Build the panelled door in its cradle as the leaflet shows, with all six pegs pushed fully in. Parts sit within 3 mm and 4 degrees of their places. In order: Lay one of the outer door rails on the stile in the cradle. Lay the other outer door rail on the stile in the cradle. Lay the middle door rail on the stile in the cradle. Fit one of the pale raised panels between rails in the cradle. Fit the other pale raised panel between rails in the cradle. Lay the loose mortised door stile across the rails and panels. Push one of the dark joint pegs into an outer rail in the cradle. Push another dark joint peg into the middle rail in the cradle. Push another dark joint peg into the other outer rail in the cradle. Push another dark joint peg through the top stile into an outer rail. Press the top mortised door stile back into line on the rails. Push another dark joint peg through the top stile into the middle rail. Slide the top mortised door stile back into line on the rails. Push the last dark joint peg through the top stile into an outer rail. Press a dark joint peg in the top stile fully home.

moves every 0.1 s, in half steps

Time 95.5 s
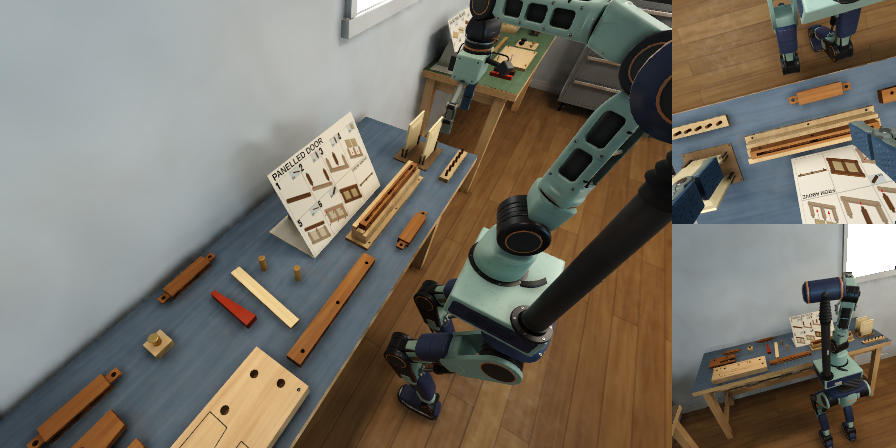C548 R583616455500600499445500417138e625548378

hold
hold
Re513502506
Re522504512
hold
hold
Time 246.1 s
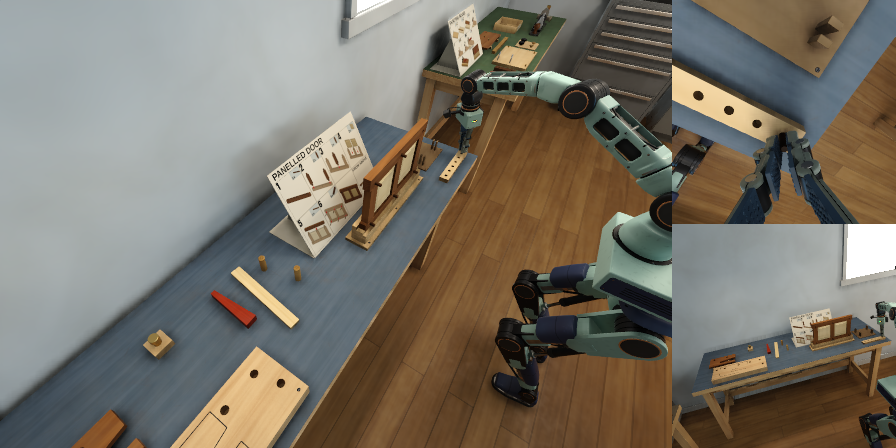C548 R633695538518598503481500598009e670605466

R500496500
R500488500
R499476499
R494468498501502501500
R484464494505504510500e516460490
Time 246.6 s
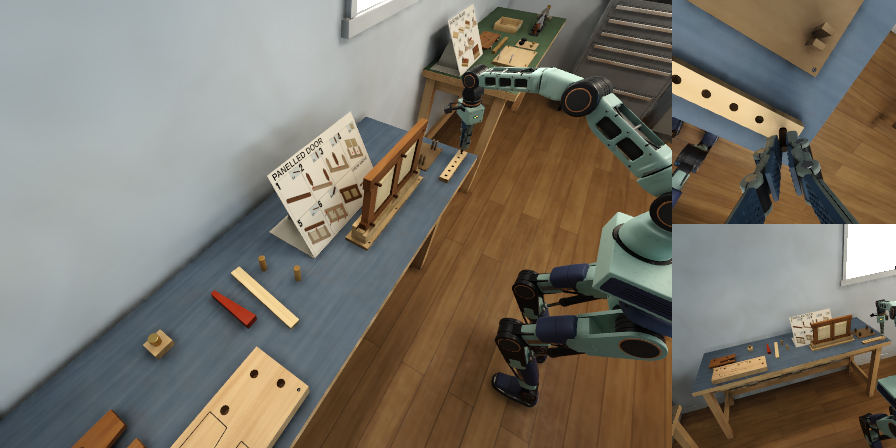C548 R632690537517599504482499598009e671603465

R471464488510506519500
R458468478516508527500
R446474468518512534500
R445476462518514537500
R448476459518514540500
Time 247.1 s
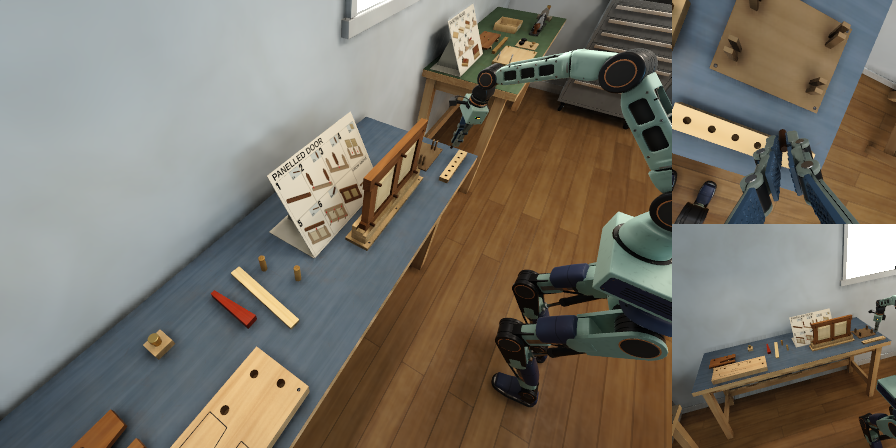C548 R620682530489598519495480598009e678582455

R450474451517514541500
R453474445517514541500
R455472442515514540500
R458472439512516540500
R462470437511516542500
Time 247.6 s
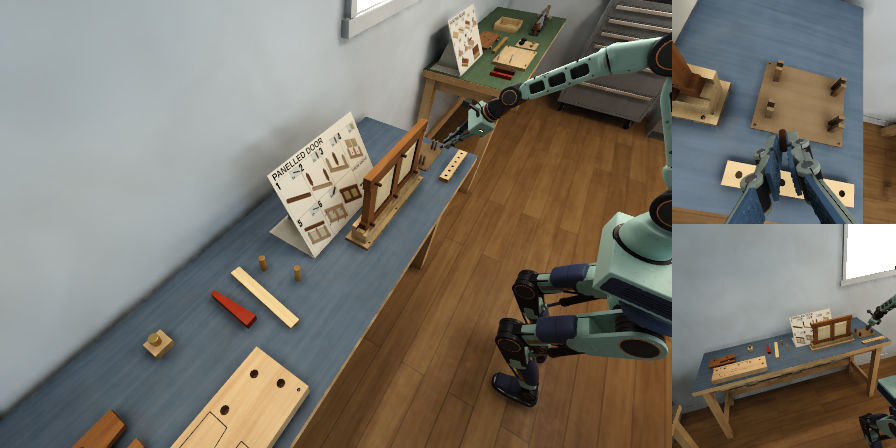C548 R607675514457583536520469593009e687565440

R465468434511514542500
R467466431511512542500
R469464430510512543500e533482484
R470460431508512545500
R469456432506510545500
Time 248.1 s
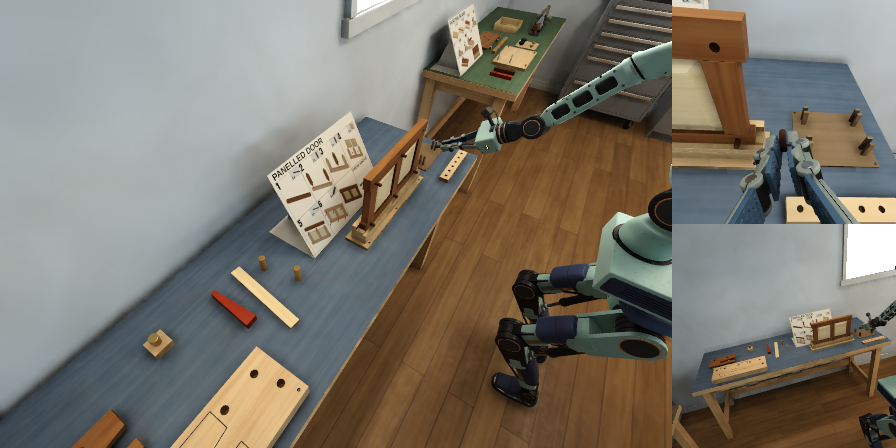C548 R599665495434556550543474586009e695559433

R471454437503510545500
R469452441503508545500
R470448452503504545500
R468448464500502545500
R465454482499502537500
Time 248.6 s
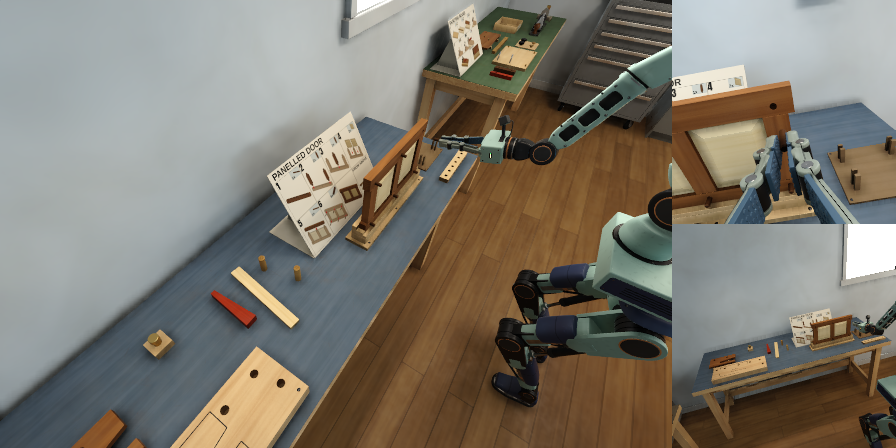C548 R591652482420525555556494583009e695560435

R464466498499500526500
R471480506500500516500
R484492510499500507500
R492496506
hold
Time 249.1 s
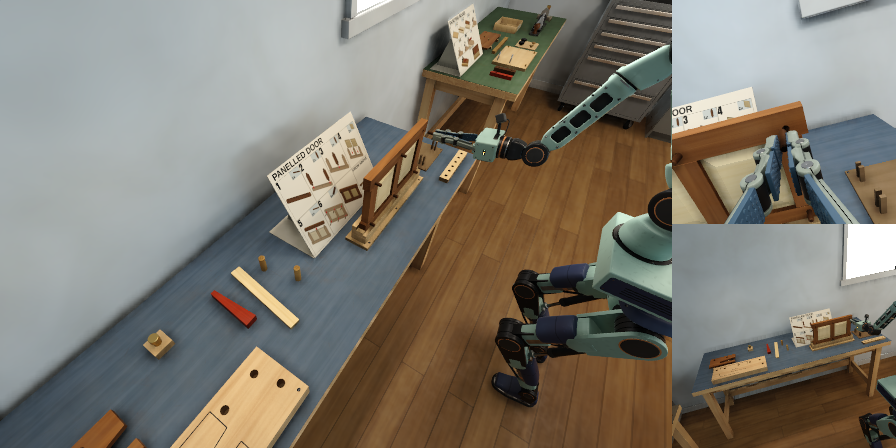C548 R585648483418517555556500583009e693563439

R500502500
hold
hold
hold
R496502504
R492504509499500499500
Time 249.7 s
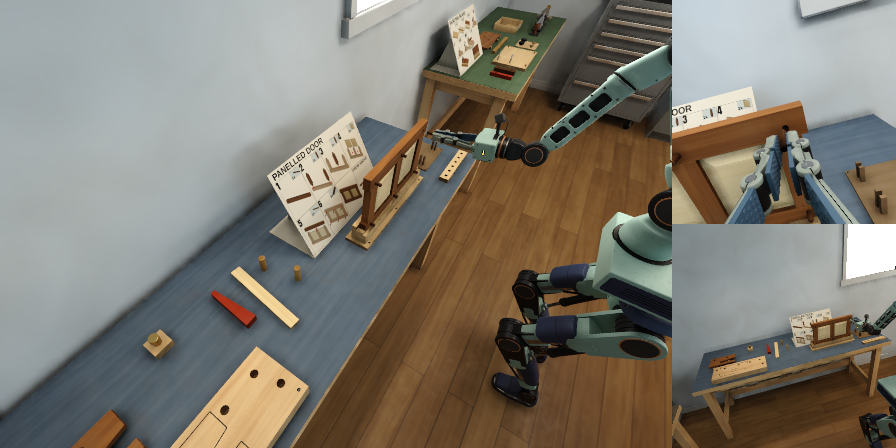C548 R585648484418517555556500583009e692563440

R488504513497502497500
R487502515496502499500
R487502512
R488500511499500499500
R486500509
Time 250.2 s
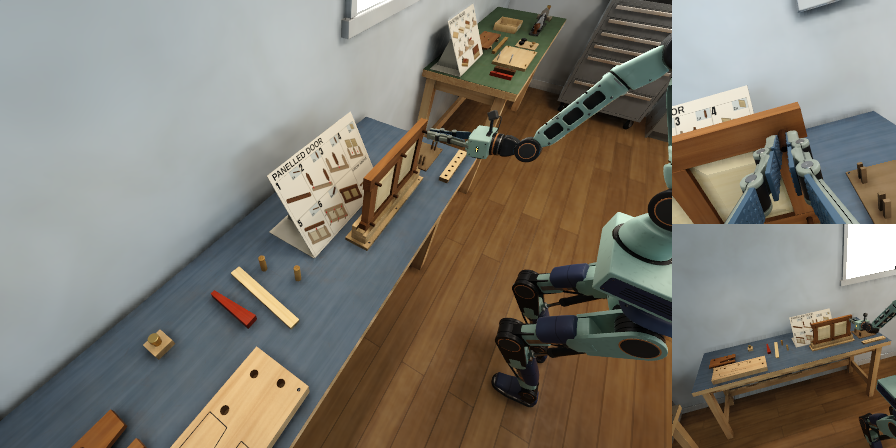C548 R581649487419520555557501582009e691564441

R485500511499500499500
R482500511
R484500510500500497500
R485500511498500496500
R485498511
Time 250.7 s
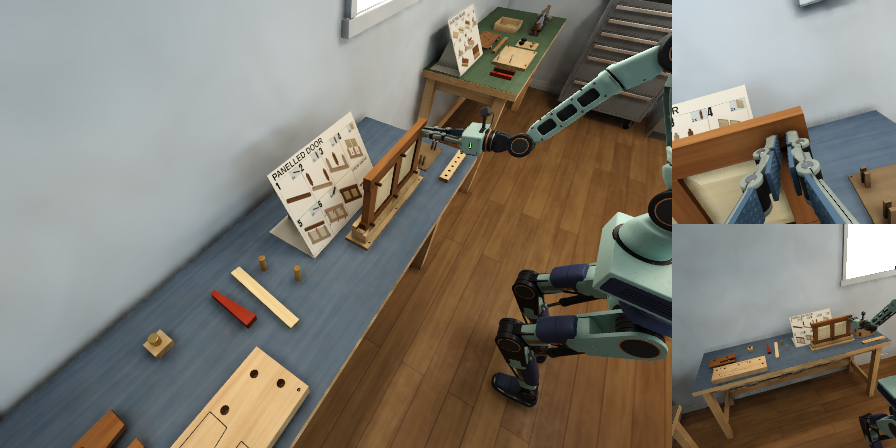C548 R577649490420522555557501582009e690565442

R486498509499500499500
R489500506
R493500505
hold
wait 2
R497502503
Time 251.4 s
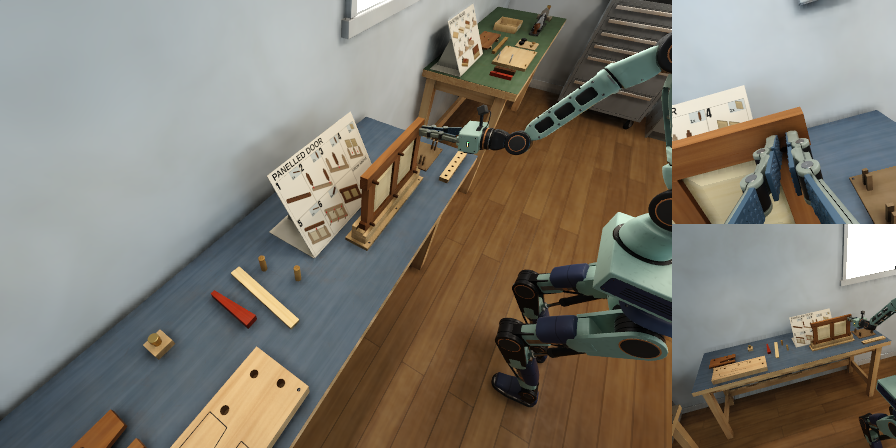C548 R576648491420523555557501582009e689566442

R499502501500500500513
hold
hold
hold
hold
hold
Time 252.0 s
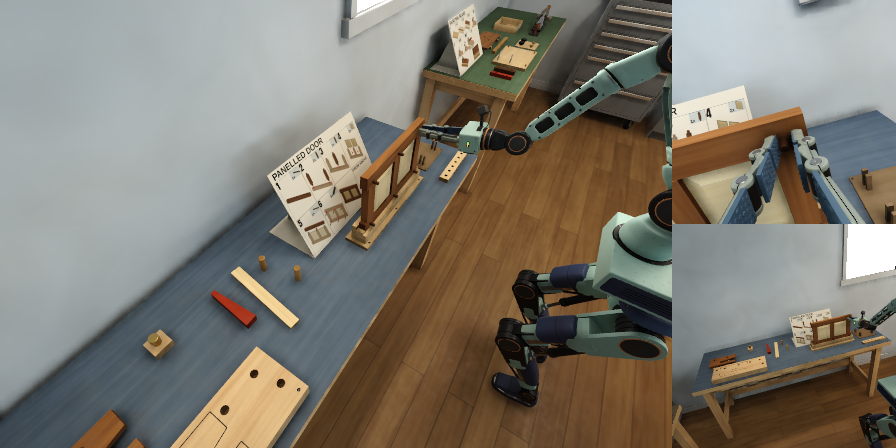C548 R576648491420523555557501582021e689566442

R500502500500500500503
R503502497501500501506
R508502494503500503500
R515502489503500505500
R520502486503500505500
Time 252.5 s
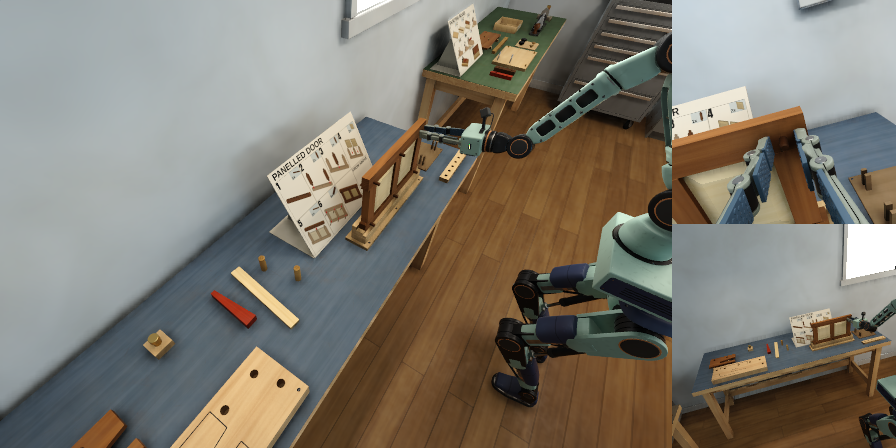C548 R578649489419520555557501582028e690566443

R526500483502500504507
R533498478500500500500
R539490474498500496512e533476478
R539474474491500486500e549452442
R539458474484500475509
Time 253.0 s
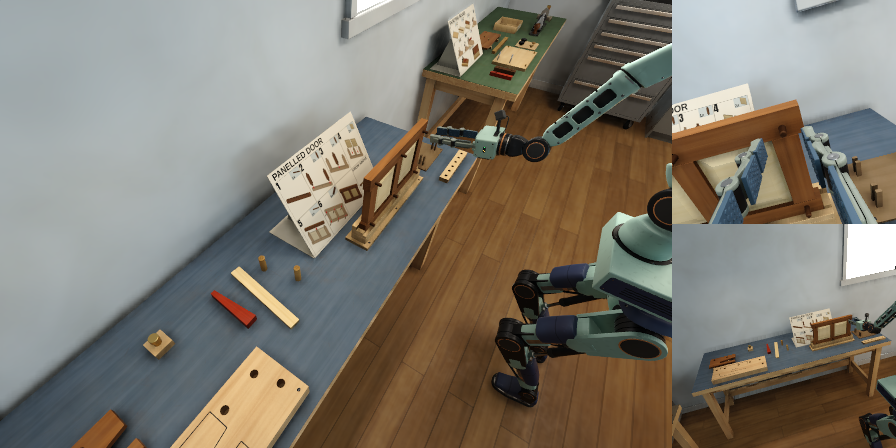C548 R587646484420524555557501582045e697560436

R537446474481500467500
R534446479478502465500
R525454484480502471500
R518470486486500482500
R508486494492500491500
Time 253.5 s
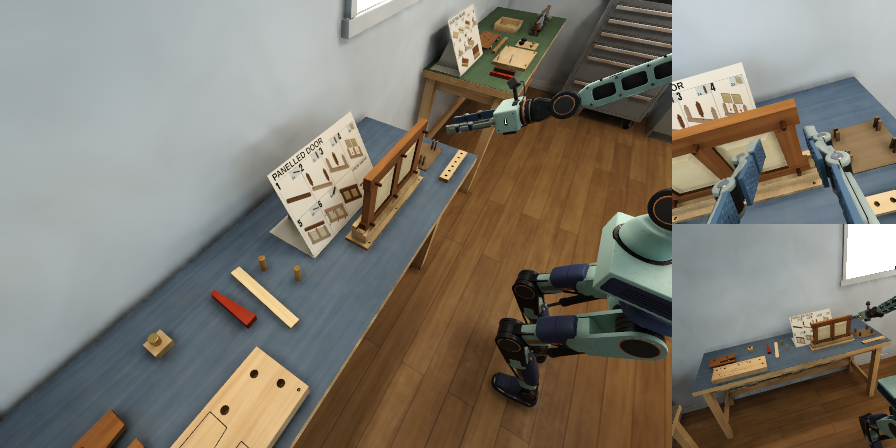C548 R595633478430552549557501582050e707548406

hold
hold
hold
R490504491501498501487
R477506477500496503476
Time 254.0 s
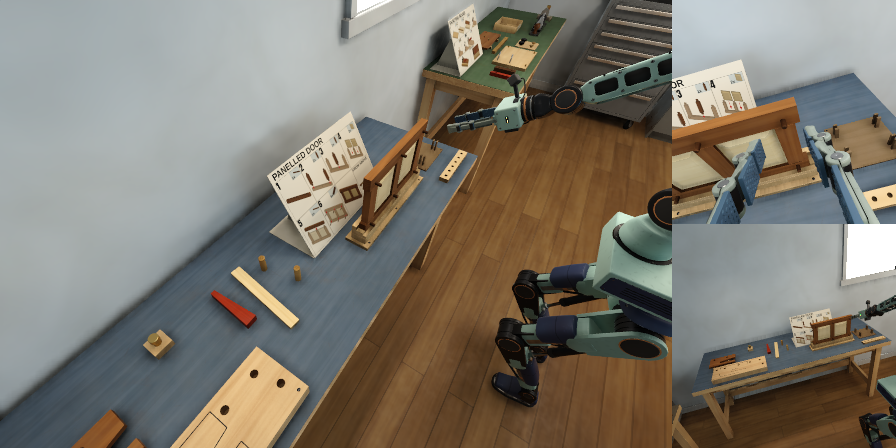C548 R595632478430553548557501582050e707548405

R461512460500494506500
R444516445501494508471
R437518436502494510500
R435518432504496511490
R436518427504496511500
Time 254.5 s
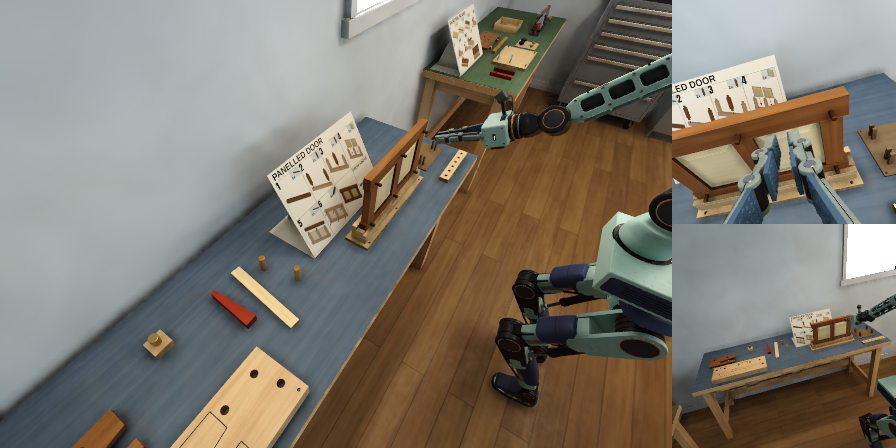C548 R580637462424547545553504585008e700550412

R435520426506498511492
R437518426508500512500
R437518423508500512500
R442516427508500512500
R443516426509502514500
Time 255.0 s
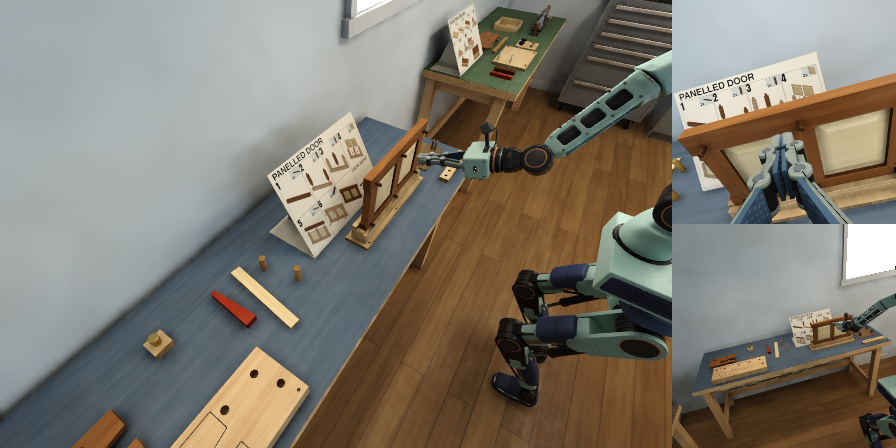C548 R563642441420535548552504585000e683557419

R443516423511502512500
R443518420511502512500
R446516425511504512500
R448514432509504511500
R453510448507504507500
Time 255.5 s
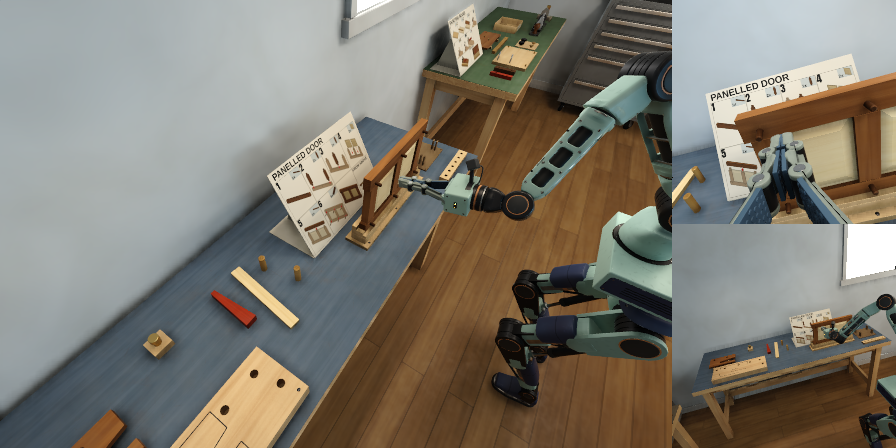C548 R547647421418522554555501583000e660571417

R461508468504502504500
R475502489501500501500
R485498502
hold
hold
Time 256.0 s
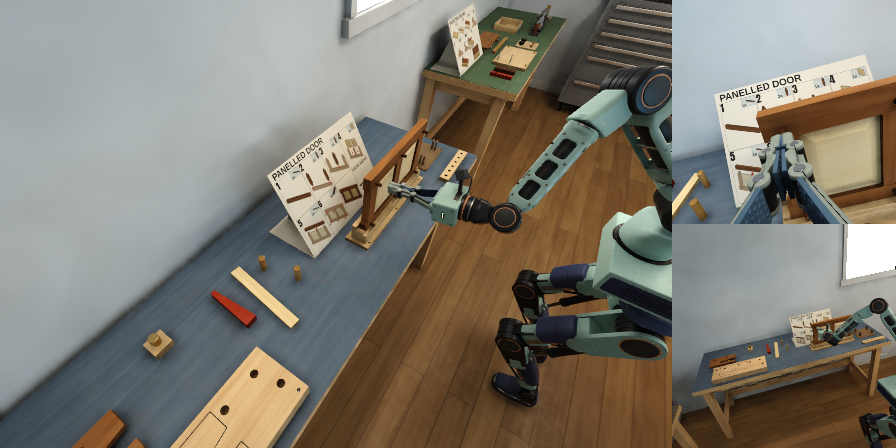C548 R541648417419519555556500583000e654576415

R500500500
hold
R499500501
R493502505499500499500
R488504508497500500500
R485504511497500500500
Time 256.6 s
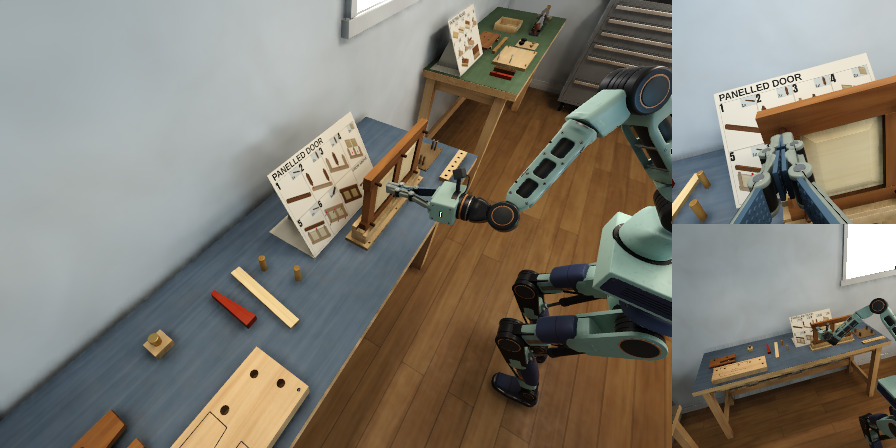C548 R540648418419520555556501583000e653576416

R484502510497500497500
R484500510
R485500511
R489500509499498499500
R492498506
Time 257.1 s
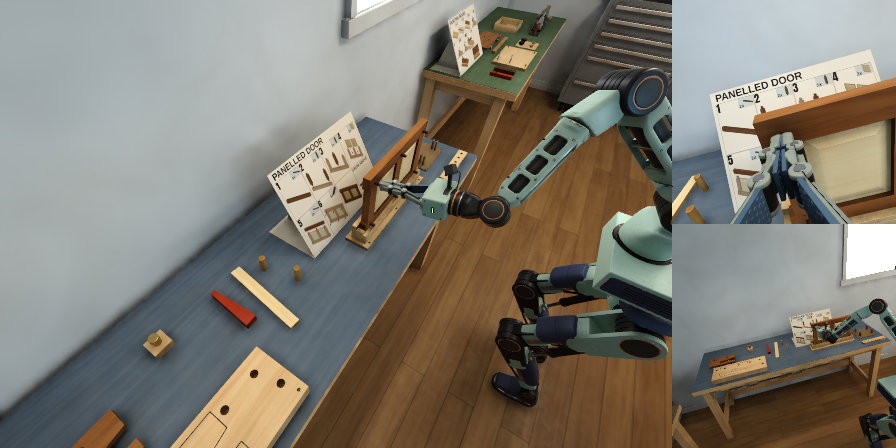C548 R535648421419522554556501583000e653577417

R493498505499500499500
R493500505
R493498505
R493498505
R493500505500500497500
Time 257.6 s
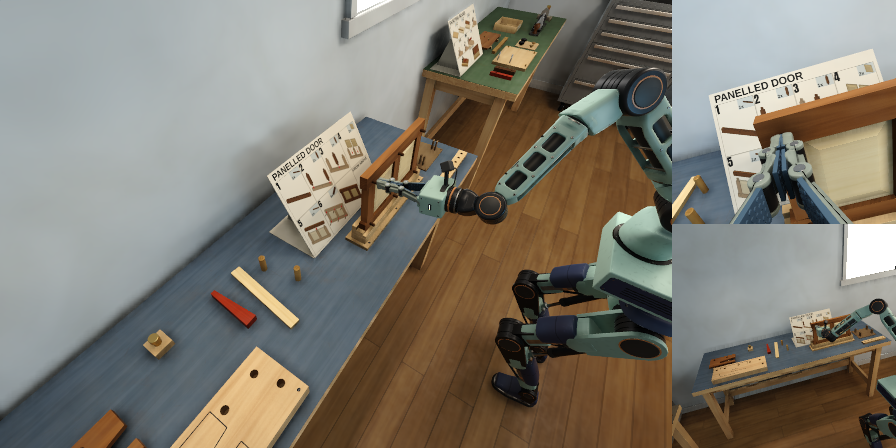C548 R534648422419523554556501583000e653578417

R492500506
hold
hold
R496502504
R497502503500500503500
R500504500
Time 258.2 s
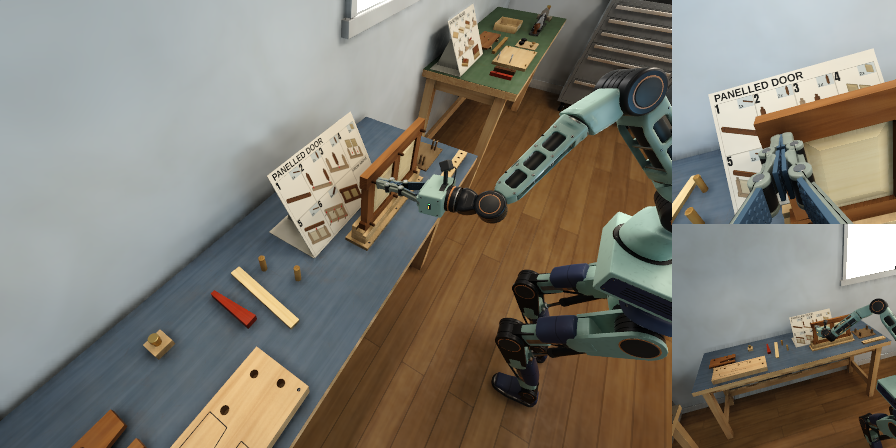C548 R534647422419523554556501583000e653578417

R504504498501500501500
R507504495503500503500
R508502494
R509502492502500504500
R509502492502500504500
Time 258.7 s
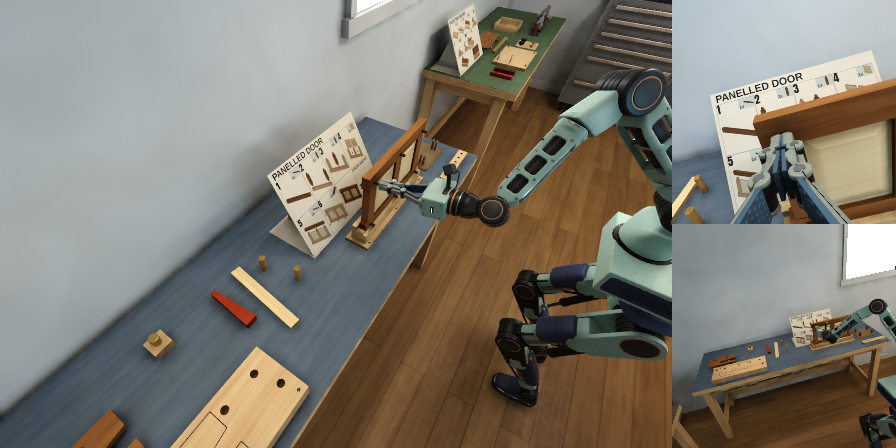C548 R535648421419520554556501583000e652578417

R511504491
R514500491501500501518
R520492486499500499500
R527486481495500493539
R533468481489500482500
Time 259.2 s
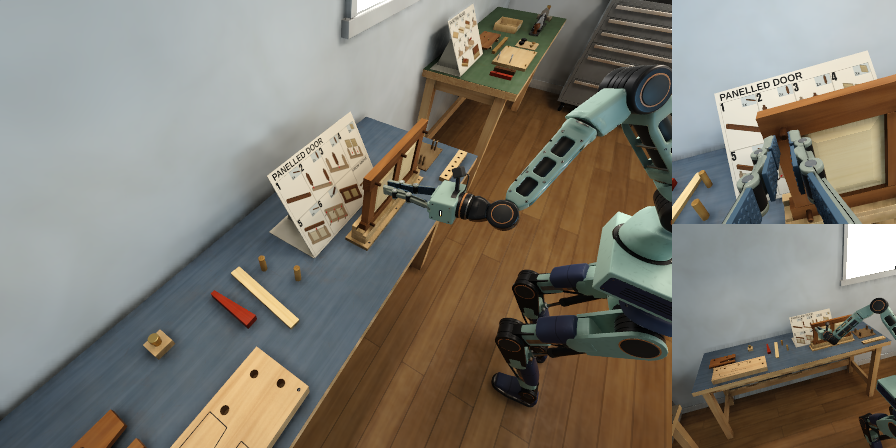C548 R540647417419522554555501583021e655575416

R536456481484502473529
R534446479481502470500
R530446478480500469500
R523458486483500474500
R515472489488500484500
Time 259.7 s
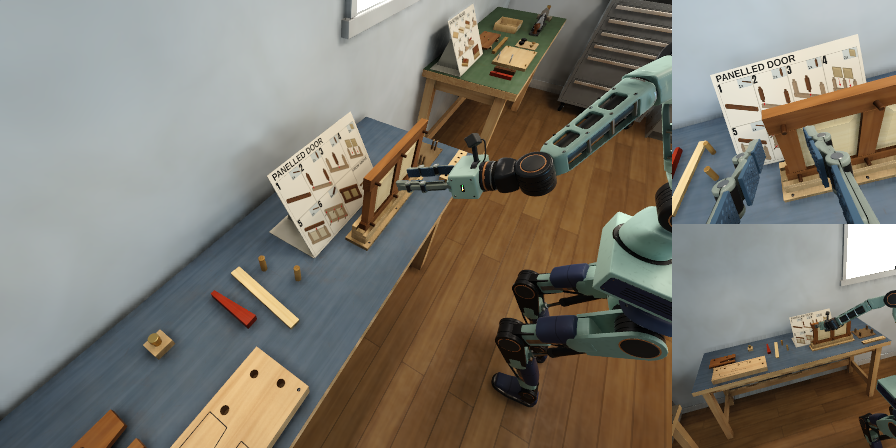C548 R548634412427548549556501583050e672561413

R505490494494500492500
R501496499
hold
hold
hold
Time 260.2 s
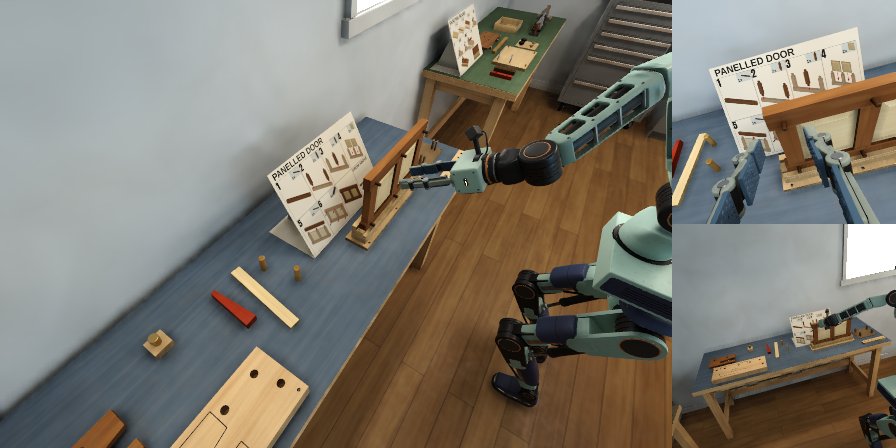C548 R549632411429553546556502583050e673560413

hold
hold
hold
hold
hold
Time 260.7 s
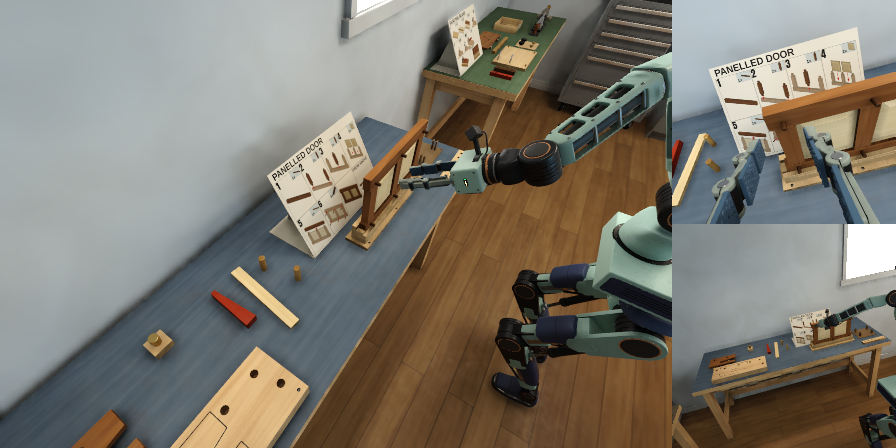C548 R549632411429553547556501583050e673560413

done
